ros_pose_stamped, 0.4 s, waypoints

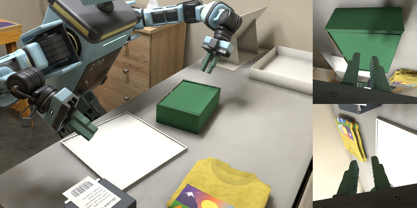R 433 -512 140, 83 12 -54, -55 5 -83, 24. L 571 45 145, -18 -55 -82, 95 -31 -1, 19. Base. Camera 859 -1009 591, -37 79 -49, 90 44 3
right_pose: {position: {x: 0.4333, y: -0.5121, z: 0.1404}, orientation: {x: -0.624, y: 0.618, z: -0.289, w: 0.381}}
right_gripper: {position: 0.0238}
left_pose: {position: {x: 0.5706, y: 0.0452, z: 0.1447}, orientation: {x: 0.770, y: 0.563, z: -0.245, w: 0.175}}
left_gripper: {position: 0.0188}
base: {forward: 0.0000, left: 0.0000, turn_left: 0.000}

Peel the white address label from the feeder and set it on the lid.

right_pose: {position: {x: 0.3990, y: -0.6023, z: 0.1325}, orientation: {x: -0.591, y: 0.583, z: -0.336, w: 0.446}}
left_pose: {position: {x: 0.5707, y: 0.0451, z: 0.1448}, orientation: {x: 0.770, y: 0.563, z: -0.245, w: 0.175}}
